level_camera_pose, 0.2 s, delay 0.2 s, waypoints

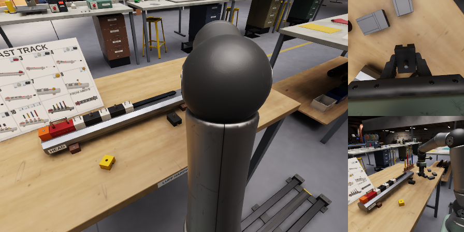R 112 408 524, 0 100 0, -25 0 -97, 38. Base. Head -30 41. Camera 1331, 0 66 76, 100 0 0
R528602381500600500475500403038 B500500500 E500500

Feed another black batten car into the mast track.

R517596403500600500527500404000
